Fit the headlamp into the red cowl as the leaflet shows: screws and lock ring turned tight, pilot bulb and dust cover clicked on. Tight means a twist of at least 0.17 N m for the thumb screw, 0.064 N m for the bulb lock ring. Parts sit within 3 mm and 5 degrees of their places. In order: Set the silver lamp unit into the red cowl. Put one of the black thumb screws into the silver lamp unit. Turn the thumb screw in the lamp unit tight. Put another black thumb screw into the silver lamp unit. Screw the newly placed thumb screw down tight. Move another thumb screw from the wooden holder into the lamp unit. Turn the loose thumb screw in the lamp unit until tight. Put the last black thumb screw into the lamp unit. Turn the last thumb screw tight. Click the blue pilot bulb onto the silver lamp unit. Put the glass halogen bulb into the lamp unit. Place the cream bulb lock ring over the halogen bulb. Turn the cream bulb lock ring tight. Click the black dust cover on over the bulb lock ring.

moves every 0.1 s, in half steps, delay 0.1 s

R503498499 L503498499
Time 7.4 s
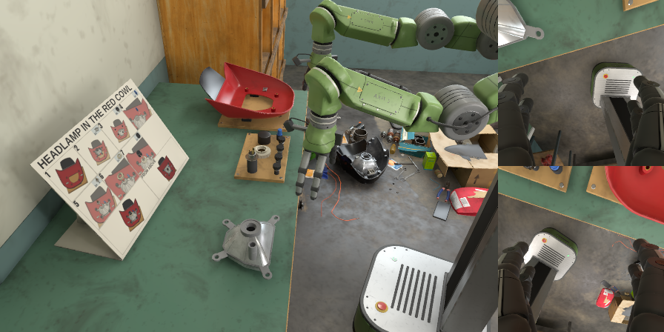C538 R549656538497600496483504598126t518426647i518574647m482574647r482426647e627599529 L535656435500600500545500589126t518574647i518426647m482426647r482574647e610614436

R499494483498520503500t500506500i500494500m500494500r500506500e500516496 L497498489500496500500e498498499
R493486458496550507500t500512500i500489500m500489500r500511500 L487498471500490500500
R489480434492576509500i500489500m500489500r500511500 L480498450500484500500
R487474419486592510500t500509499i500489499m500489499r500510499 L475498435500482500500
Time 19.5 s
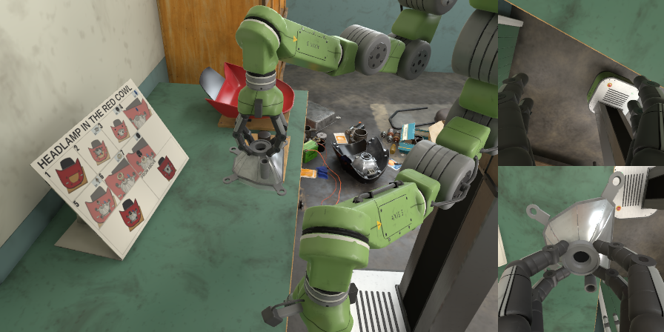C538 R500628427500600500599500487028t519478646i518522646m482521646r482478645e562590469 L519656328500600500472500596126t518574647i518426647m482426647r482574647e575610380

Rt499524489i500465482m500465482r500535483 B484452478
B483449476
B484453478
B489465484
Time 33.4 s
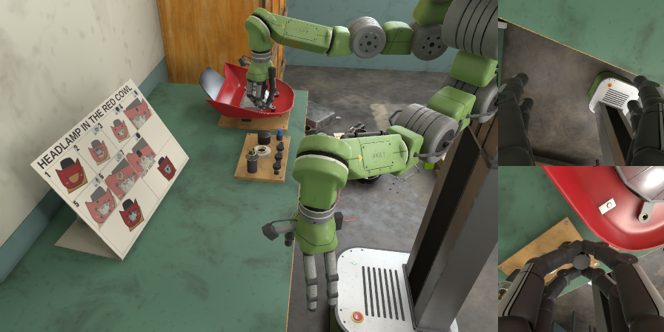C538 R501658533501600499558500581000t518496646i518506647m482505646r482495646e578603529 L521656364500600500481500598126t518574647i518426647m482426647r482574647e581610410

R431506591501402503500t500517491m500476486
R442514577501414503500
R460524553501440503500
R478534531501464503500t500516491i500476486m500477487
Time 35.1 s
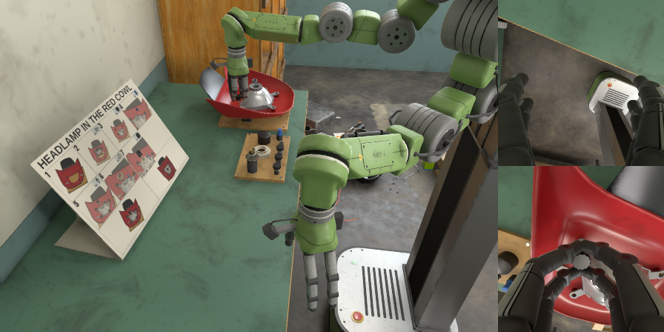C538 R484664556500600500476500597000t518496646i518506647m482505646r482495646e560596539 L521655364500600500481500598126t518574647i518426647m482426647r482574647e581610410

Ri500475486m500476486
R502506501500492500500t500517491
R502524501500476500500
R502536501500466500500
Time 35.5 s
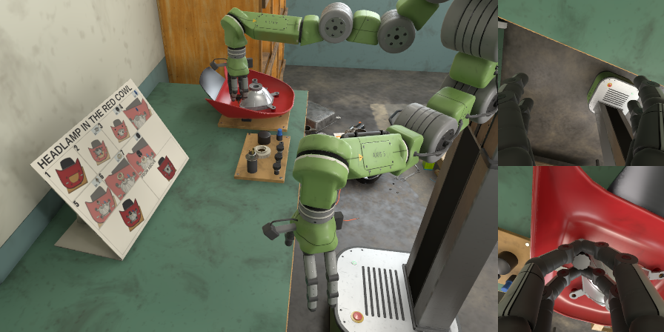C538 R484665556500600500474500597000t519496646i518506647m482505646r482495646e559597540 L521655364500600500481500598126t518574647i518426647m482426647r482574647e581610410

R503538502500464500500t500516491i500476486m500477487
R502526501500472500500
R504512500i500475486
Rt500517491m500476486
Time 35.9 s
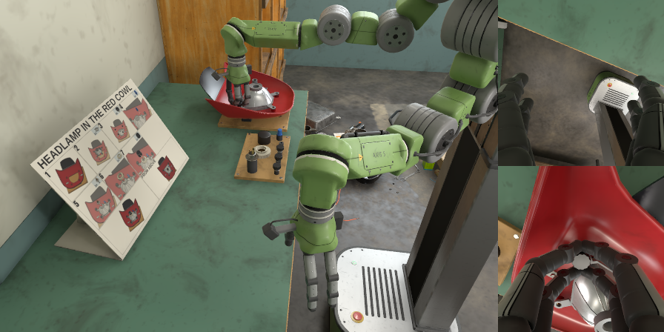C538 R484672556500600500453500588000t519496646i518506647m482505646r482495646e558598540 L521656364500600500481500598126t518574647i518426647m482426647r482574647e581610410

Rt500512494i500482491m500483491r500516492
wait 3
R501498498
hold
hold
R500496500500550500500t500514492i500478488m500479488r500520489
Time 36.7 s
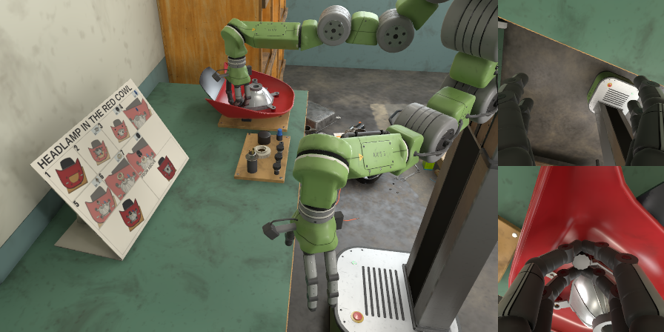C538 R484672556500600500452500588000t519496646i518506647m482505647r482495646e559599540 L522655364500600500481500598126t518574647i518426647m482426647r482574647e581610410

R500496500500598500500t500516491i500476486m500477487r500522487
R500498500500622500500t500517491i500475486m500476486r500523487
R500498500502626501500
R501498503502628501500r500523487
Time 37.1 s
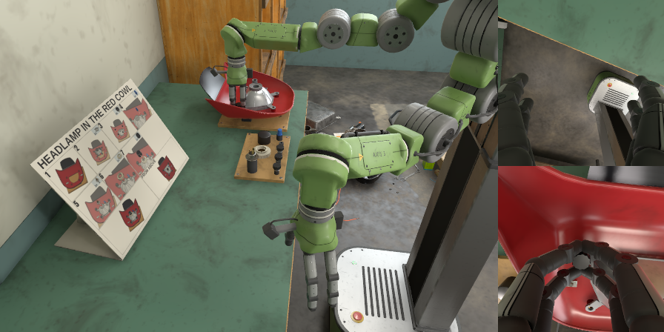C538 R484672556500600500516500599000t519496646i518506647m482505646r482495646e559601540 L522655364500600500481500598126t518574647i518426647m482426647r482574647e581610410

R501498503499626502500
R501498503499626502500
R502498504500626500500
R502498504500628500500
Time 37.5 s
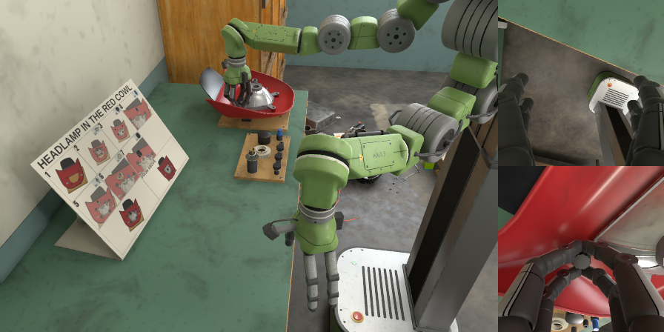C538 R484672556500600500587500550000t519496646i518506647m482505646r482495646e559605540 L522655364500600500481500598126t518574647i518426647m482426647r482574647e581610410

R502498504500628500500
R505498503500626500500
R506498501500626500500
R504498500500626500500
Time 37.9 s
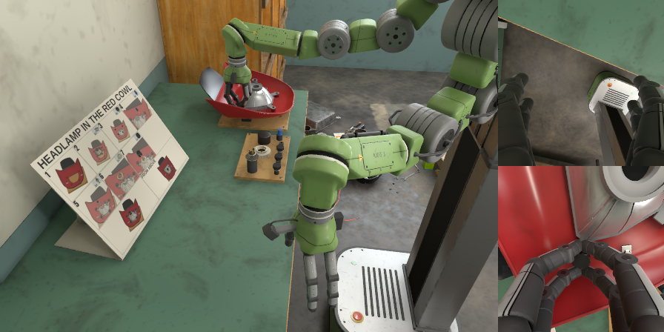C538 R484672556500600500593500462000t519496646i518506647m482505646r482495646e560609540 L521656364500600500481500598126t518574647i518426647m482426647r482574647e581610410

R504498500500624500500
R504498500500624500500
R504498500500626500500
R504500500498626499500
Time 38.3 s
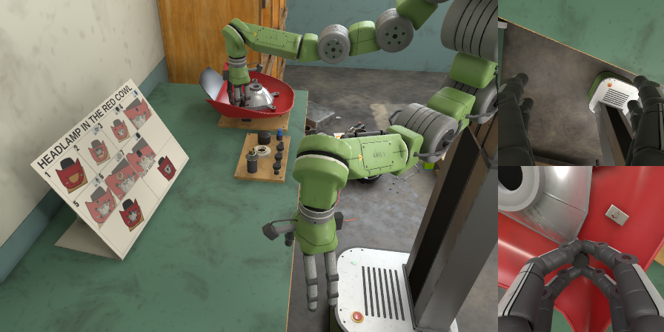C538 R484672556499600500529500404000t519496646i518506647m482505646r482495646e560612539 L521656364500600500481500598126t518574647i518426647m482426647r482574647e581610410

R506500499498626499500
R504500498498626499500
R504500498500626500500
R506500499500626500500
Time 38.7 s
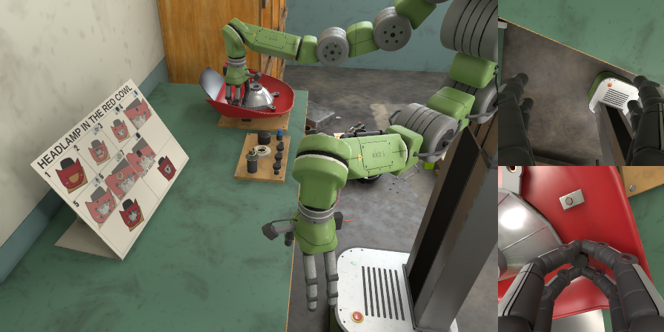C538 R484672556500600500443500418000t519496646i518506647m482505646r482495646e560614539 L521656364500600500481500598126t518574647i518426647m482426647r482574647e581610410

R506500499500626500500
R504500498497626501500
R502500497497626501500
R502500497498626499500
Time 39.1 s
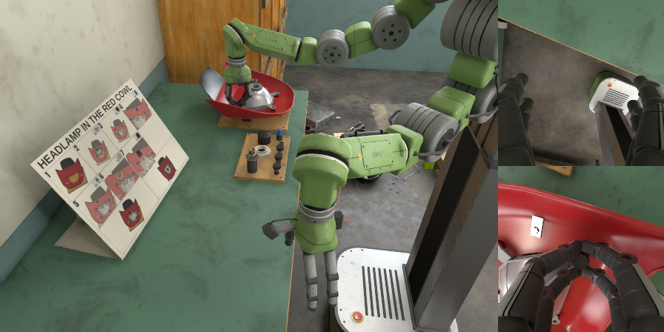C538 R484672556499600500400499493000t519496646i518506647m482505646r482495646e559616539 L521655364500600500481500598126t518574647i518426647m482426647r482574647e581610410

R502500497500618500500r500522487
R502500497500576500500t499510494i500483490m500484491r500515491
R500500496500530500500t499498498i500497497m500498497r500501498
Rt500490500i500507500m500508500r500491501
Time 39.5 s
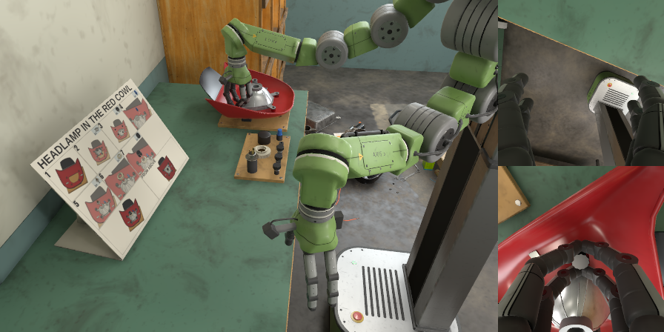C538 R484672556500600500418500557000t519496646i518506647m482506646r482495646e559617539 L521655364500600500481500598126t518574647i518426647m482426647r482574647e581610410

Rt500490500i500509500m500509500r500490501
Ri500508501r500490502
R502498497r500492501
Rr500497500
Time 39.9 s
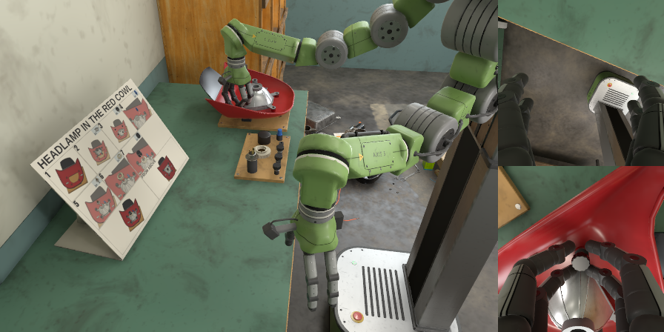C538 R483672556500600500418500557012t518485646i518514646m482514646r482486647e559617539 L522655364500600500481500598126t518574647i518426647m482426647r482574647e581610410

R503498502500490500500r500500499
R504496505500450500500r500501500
R506496506500404500500r500501500
R505496503500380500500
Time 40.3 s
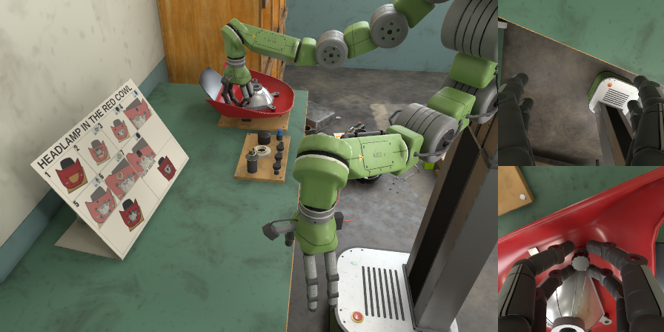C538 R483672556500600500407500537013t518485646i518514647m482515646r482484646e559617539 L521655364500600500481500598126t518574647i518426647m482426647r482574647e581610410

R504498500500376500500
R503498499500374500500
R502498501500374500500
R502498501500374500500
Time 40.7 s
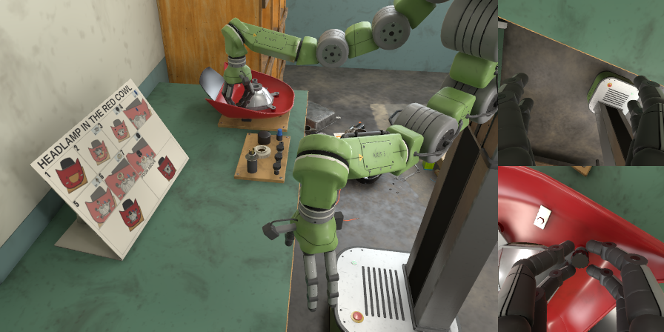C538 R484672556500600500413500451013t518485646i518514647m482515646r482484647e559616539 L521655364500600500481500598126t518574647i518426647m482426647r482574647e581610410

R503500502500376500500
R503498502500376500500
R503498502500374500500
R503498499500374500500
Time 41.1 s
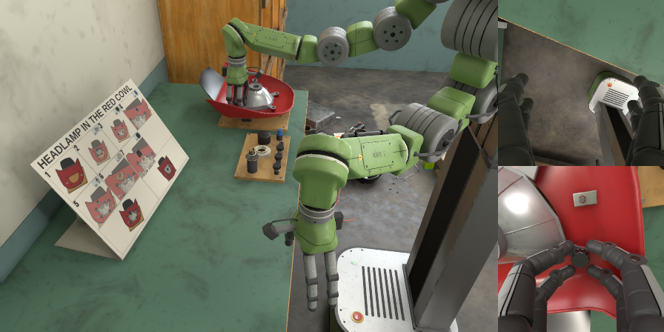C538 R484672556500600500484500401013t518485646i518514647m482515646r482485647e559614539 L521655364500600500481500598126t518574647i518426647m482426647r482574647e581610410

R503500499500374500500
R503498499500374500500
R502498501500374500500
R502498501502374501500
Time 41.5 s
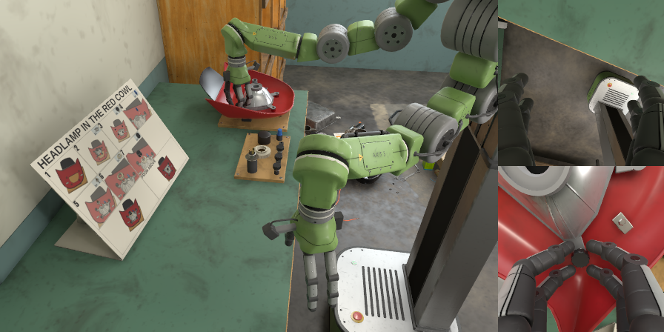C538 R484672556500600500567500426013t518485646i518514647m482515646r482485647e559612540 L521655364500600500481500598126t518574647i518426647m482426647r482574647e581610410

R502498501502374501500
R504498500500374500500
R504500500500376500500
R503500502500376500500
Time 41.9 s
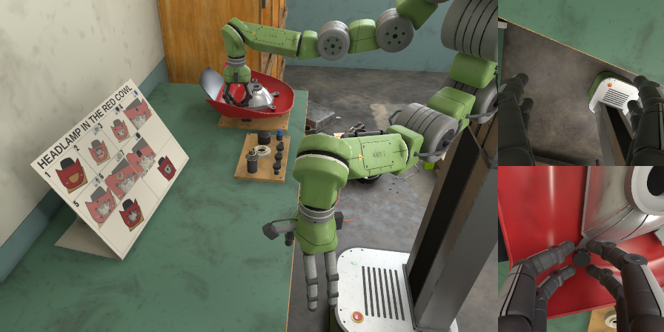C538 R484672556500600500600500506013t518485646i518514647m482515646r482485647e559610539 L521655364500600500481500598126t518574647i518426647m482426647r482574647e581610410

R502498501500374500500
R502496501500374500500
R503498499499374502500
R502498501499374502500
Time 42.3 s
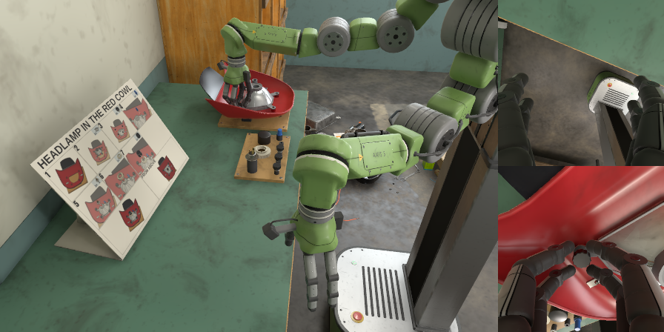C538 R484672556500600500557500582013t518485646i518514647m482515646r482485647e559607539 L521655364500600500481500598126t518574647i518426647m482426647r482574647e581610410

R503500502500374500500t500502500i500497500m500498500r500503500
R503498502500374500500t500504500i500495500m500496500r500505500
R503500499500384500500
R502498501500426500500t500504500i500495500m500496500r500505500
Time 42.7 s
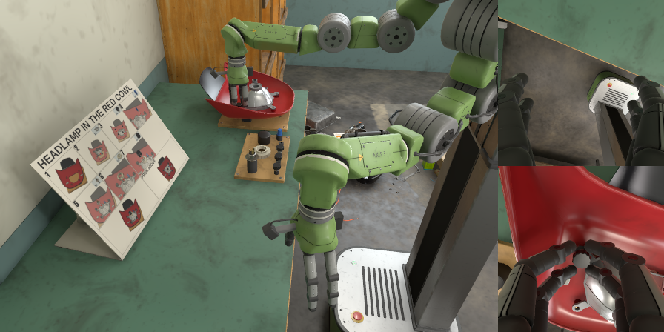C538 R484672556500600500472500596008t518488646i518512647m482513646r482487647e559604540 L521655364500600500481500598126t518574647i518426647m482426647r482574647e581610410

R503498499500470500500t500504500i500495500m500496500r500505500
Ri500495500m500496500r500505500
Rt500504501i500496500m500501500r500501500
R502500501500508500500t500504501i500497500m500501500r500499500
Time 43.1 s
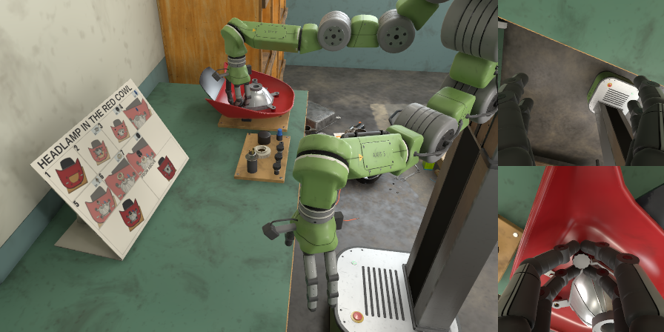C538 R484672556500600500451500587000t518492646i518507647m482510647r482492647e559603539 L521655364500600500481500598126t518574647i518426647m482426647r482574647e581610410

R500500500500546500500t500501500i500497499m500498499r500503499
R497498501500590500500t500512493i500479489m500479491r500521490
R499498502500614500500t500508495i500486493m500485494r500515494
R501496503499618502500t500503498i500493497m500494498r500506498
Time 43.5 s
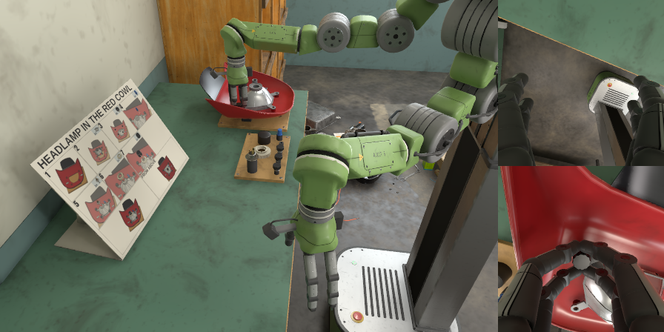C538 R484672556501600500491500600000t518494646i518505647m482507646r482495646e559604540 L521655364500600500481500598126t518574647i518426647m482426647r482574647e581610410

R499496502501618503500t500502499i500495498
R499498502502616501500
R501496503500616500500m500495498r500504498
R501496503500618500500m500495498
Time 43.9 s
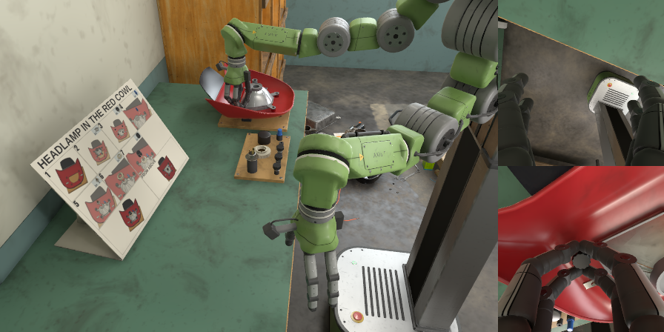C538 R484672556500600500567500574000t518492647i518505647m482508646r482495646e559607540 L522655364500600500481500598126t518574647i518426647m482426647r482574647e581610410

R502498504500618500500t500503498
R502498504500618500500
R505498503500618500500i500496497m500495498r500504498
R506498501500618500500t500503499i500496498
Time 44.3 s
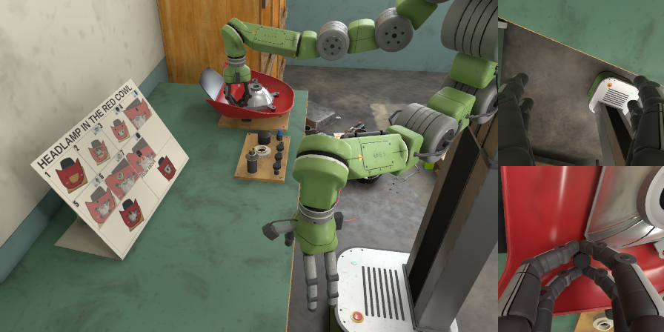C538 R484672557500600500600500499000t518492646i518504647m482508646r482495646e559610540 L521656364500600500481500598126t518574647i518426647m482426647r482574647e581610410

R506498501500618500500
R504500500500618500500t500502499
R504500500500618500500m500496498r500503498
R504500500500618500500
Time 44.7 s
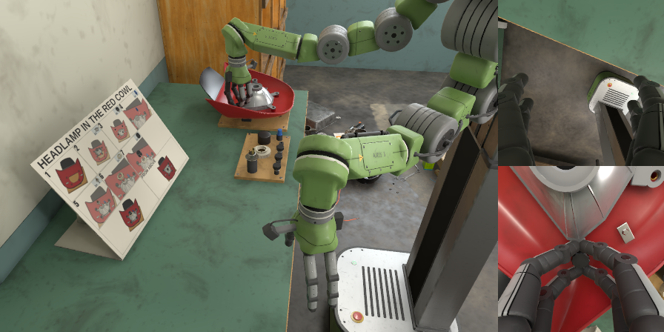C538 R484672556500600500566500425000t518492646i518505646m482508646r482495646e560613540 L521656364500600500481500598126t518574647i518426647m482426647r482574647e581610410

R504498500500618500500t500520489i500472482m500472483r500527483
R504498500500618500500t500535474i500454458m500454460r500545460
R504498500500616500500t500542463i500449439m500448442r500551441
R506500499500616500500i500449440m500448442r500550442
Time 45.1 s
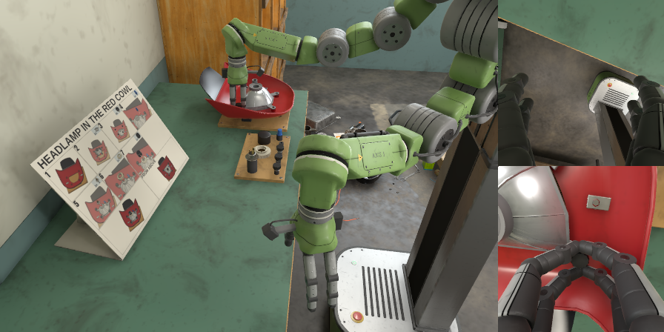C538 R484672556500600500488500401000t519494645i518503645m482506645r482498644e560615539 L521656364500600500481500598126t518574647i518426647m482426647r482574647e581610410

R504498498500618500500m500448443r500549443
R504498498498618499500t500540465r500549444
R504498498497618501500t500540466i500448441
R504498498499618502500m500447443
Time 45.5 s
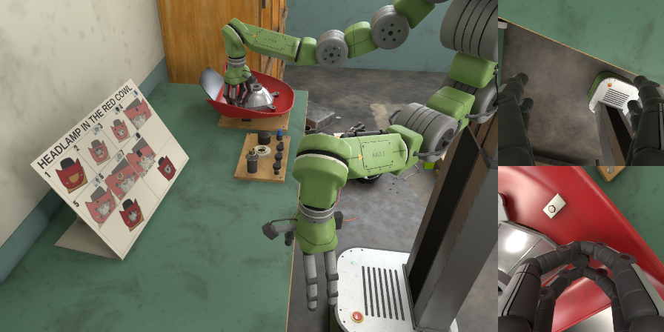C538 R484672556500600500418500442000t519495644i518503645m482507645r482498644e559616539 L521655364500600500481500598126t518574647i518426647m482426647r482574647e581610410

R502498497500618500500
R502498497500618500500
R500498496500618500500
R500498496497610501500i500448441m500447444r500549445
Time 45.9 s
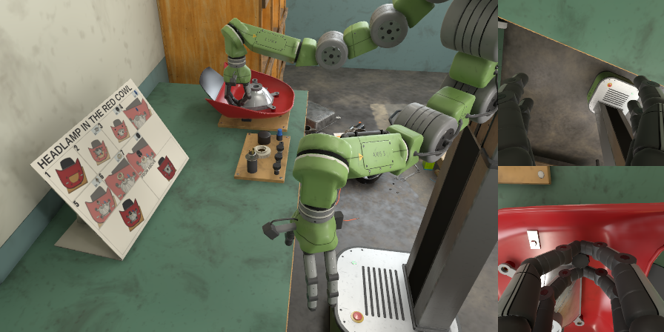C538 R484672556500600501403500523000t519495644i518503645m482507645r482498644e559617539 L521655364500600500481500598126t518574647i518426647m482426647r482574647e581610410

R500498496497570501500t500531478i500456460m500455462r500541463
R500498496500528500500t500510495i500483489m500481490r500514491
Rt500492502i500508501m500505501r500490502
Rt500490502i500511501m500508501r500487502
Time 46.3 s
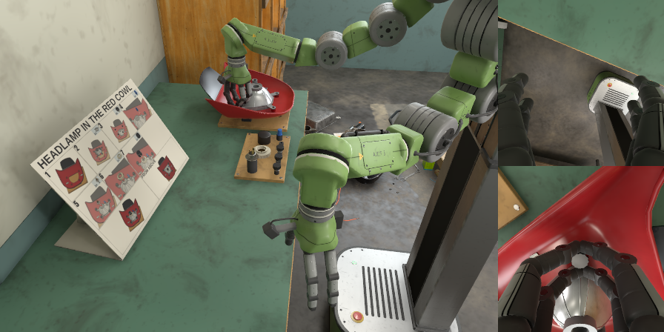C538 R483672557500600501421500561000t519494644i518504645m482507645r482497645e559618540 L522655364500600500481500598126t518574647i518426647m482426647r482574647e581610410

Rm500508501r500489502
Ri500507501r500490502
hold
R504498500499490502500r500498500
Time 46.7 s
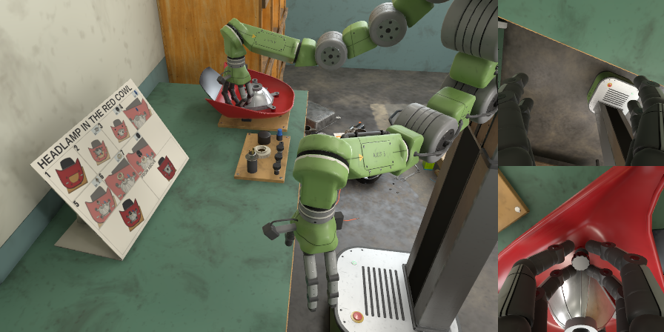C538 R483672556500600500421500561013t519485646i518514646m482514646r482485646e558618539 L521656364500600500481500598126t518574647i518426647m482426647r482574647e581610410

R505500503499450502500r500501500
R506500506500404500500
R504498505500380500500
R503498502500376500500
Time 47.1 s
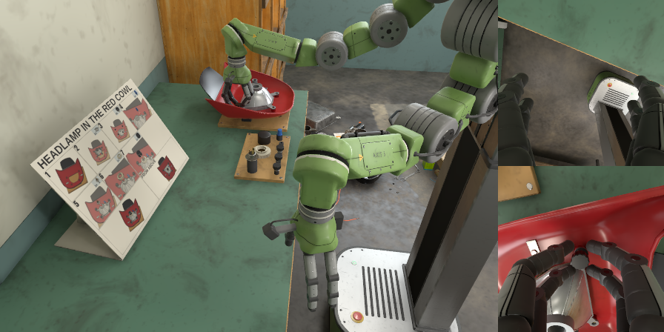C538 R483672556499600500402499520014t519485646i518515646m482515646r482485646e559618539 L522655364500600500481500598126t518574647i518426647m482426647r482574647e581610410

R503498499500374500500
R503498499501374498500
R503498502500374500500
R503498502500374500500
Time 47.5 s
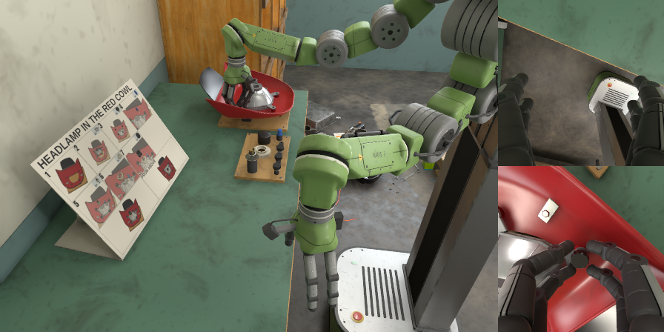C538 R484672556500600500423500436014t519485646i518515646m482515646r482485646e559617539 L521656364500600500481500598126t518574647i518426647m482426647r482574647e581610410

R503500502500374500500
R503498499500374500500
R503498499500374500500
R503498499502376501500
